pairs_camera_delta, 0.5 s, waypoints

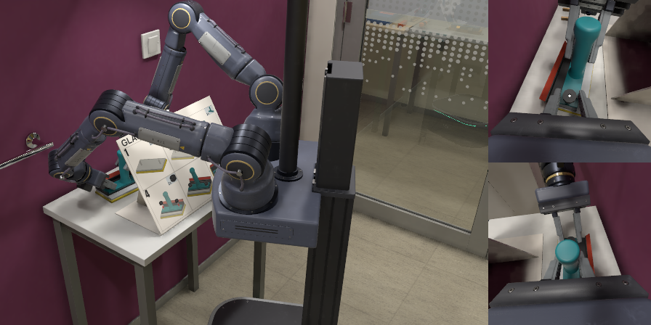R -392 8 1728, -45 88 -15, -79 -31 53, 30. L -436 69 1705, 37 30 88, 86 25 -44, 34. Base. Camera 1741, 1 -87 -49

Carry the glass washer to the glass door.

R: position x=+1 y=+4 z=+2 rotation rx=+0.3 ry=-0.2 rz=-0.7 grip=-30 | L: position x=+0 y=+0 z=+1 rotation rx=+0.7 ry=-14.9 rz=-8.2 | base forward=+0 left=+0 turn_left=+0.0
